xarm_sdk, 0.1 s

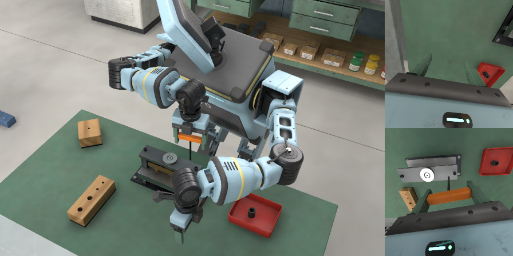R 389 100 275, 0 -1 -100, -32 95 -1, 83. L 615 256 184, 0 0 -100, -99 -17 0, 78. Base. Camera 1128 655 1212, -58 -43 -69, -60 80 0
right.set_servo_cartesian([389.3, 100.2, 274.5, -179.6, -0.2, -161.1])
right.set_gripper_position(642)
left.set_servo_cartesian([615.4, 256.3, 184.5, 179.8, -0.1, -80.4])
left.set_gripper_position(602)
base.move(0.0, 0.0, 0.0)

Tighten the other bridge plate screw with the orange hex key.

right.set_servo_cartesian([386.0, 116.4, 273.3, -179.5, -0.3, -140.5])
right.set_gripper_position(567)
left.set_servo_cartesian([615.2, 256.4, 184.6, 179.9, -0.1, -80.4])
base.move(-0.1, 0.2, 0.0)
